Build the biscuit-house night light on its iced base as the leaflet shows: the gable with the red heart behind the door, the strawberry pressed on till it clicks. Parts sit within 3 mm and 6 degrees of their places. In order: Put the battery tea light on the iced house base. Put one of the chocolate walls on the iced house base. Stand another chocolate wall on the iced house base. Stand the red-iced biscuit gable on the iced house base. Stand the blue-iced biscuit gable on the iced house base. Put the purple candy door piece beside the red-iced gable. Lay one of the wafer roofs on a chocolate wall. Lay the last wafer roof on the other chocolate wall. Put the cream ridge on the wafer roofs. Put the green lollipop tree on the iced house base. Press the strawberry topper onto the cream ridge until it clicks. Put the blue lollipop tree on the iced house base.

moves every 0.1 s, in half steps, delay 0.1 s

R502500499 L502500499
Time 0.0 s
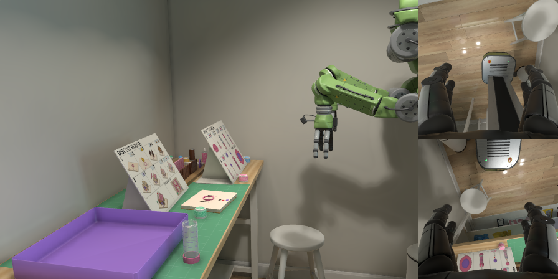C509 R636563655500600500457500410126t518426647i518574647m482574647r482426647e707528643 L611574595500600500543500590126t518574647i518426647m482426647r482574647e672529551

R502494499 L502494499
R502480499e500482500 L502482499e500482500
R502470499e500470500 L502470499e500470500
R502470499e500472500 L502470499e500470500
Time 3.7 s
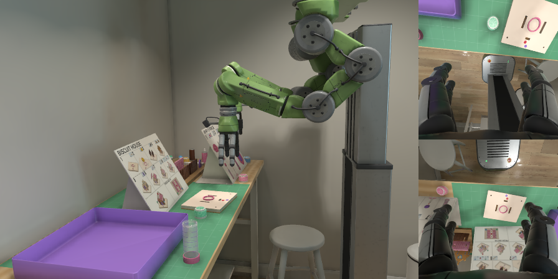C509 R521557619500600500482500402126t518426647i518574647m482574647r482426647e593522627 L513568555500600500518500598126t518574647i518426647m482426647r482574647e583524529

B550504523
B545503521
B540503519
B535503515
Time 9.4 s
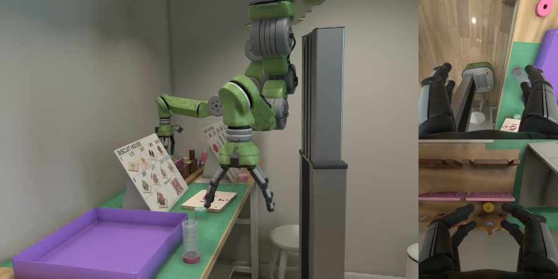C509 R443591689497600502476501403047t518468646i518532646m482532646r482468646e513528651 L518573454498600500402498519126t518574647i518426647m482426647r482574647e546528523

R478530506500504504500 L569500513501480497500
R487518501 L543500509501488497500
R493508497 L521502503501494497500
L509500499
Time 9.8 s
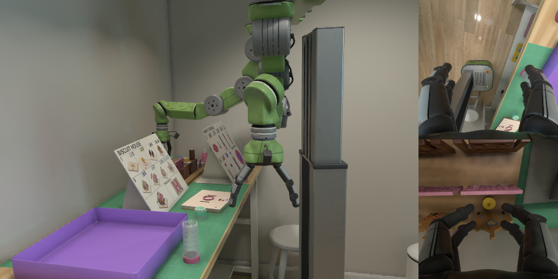C509 R438597691496600501474500403047t518468646i518532646m482532646r482468646e509528653 L531573457499600500400499507126t518574647i518426647m482426647r482574647e549528529

hold
hold
R503500501
R503500501
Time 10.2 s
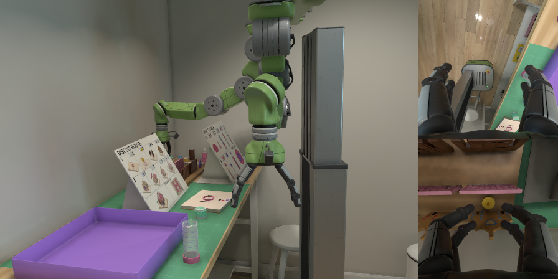C509 R438597690495600502474500403047t518468646i518532646m482532646r482468646e509528653 L531573456500600500400500506126t518574647i518426647m482426647r482574647e549528529

hold
hold
hold
R501510497500502500500
R499524498
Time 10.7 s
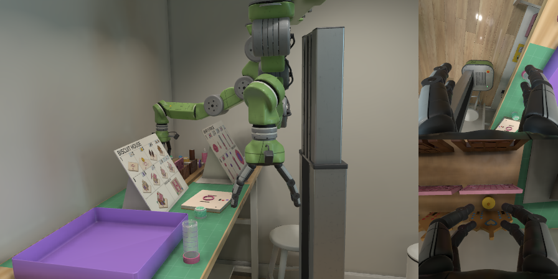C509 R438597691495600502474500403047t518468646i518532646m482532646r482468646e509528653 L531573456500600500400500506126t518574647i518426647m482426647r482574647e549528529

R499544498
R498558501
R500562500
R500554500
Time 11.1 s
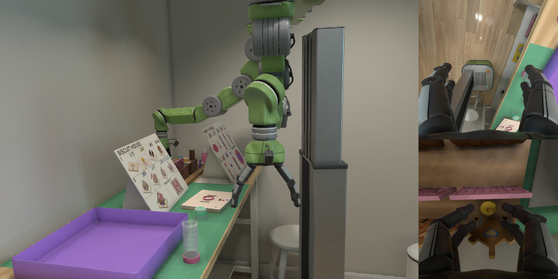C509 R437608690496600501473500404047t518468646i518532646m482532646r482468646e507529654 L531573456500600500400500506126t518574647i518426647m482426647r482574647e549528529

R500540500
R500526500
R502512499
R502502499
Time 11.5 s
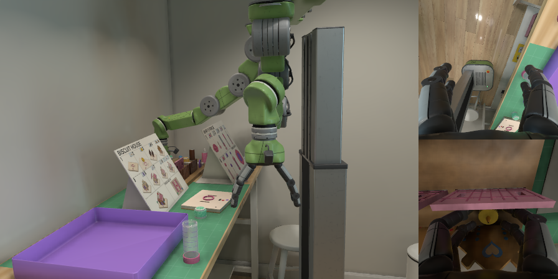C509 R437616691495600501473500404047t518468646i518532646m482532646r482468646e505529655 L531573456500600500400500506126t518574647i518426647m482426647r482574647e549528529

hold
hold
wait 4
Rt500505500i500495500m500495500r500505500
Rt500511500i500489500m500489500r500511500
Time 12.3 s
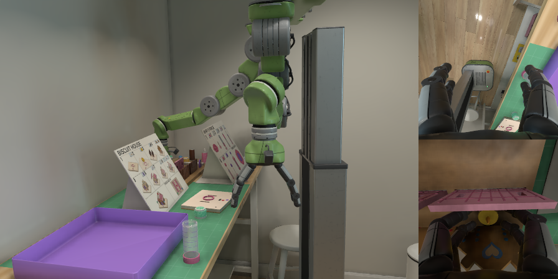C509 R437616691495600502473500404047t518468646i518532646m482532646r482469646e505529655 L531573456500600500400500506126t518574647i518426647m482426647r482574647e549528529

Rt500512500i500489500m500489500r500511500
Rt500512500i500489500m500489500r500511500
Rt500502500i500497500m500497500r500503500
Rt500506498i500491497m500491497r500509497
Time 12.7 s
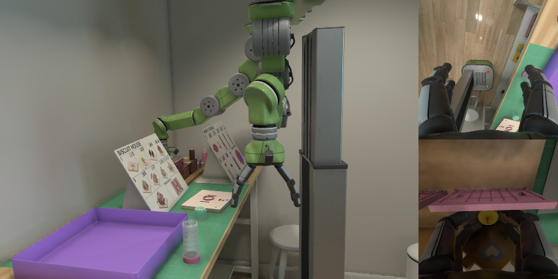C509 R437616691495600502473500404021t518483647i518519646m482519646r482481646e505529655 L531573456500600500400500506126t518574647i518426647m482426647r482574647e549528529

Rt500501500i500496500m500501500r500504500
Rt500503499i500496499m500496499r500504499
Rt500507498i500490497m500489497r500510497
Rt500513495i500482493m500481493r500517493
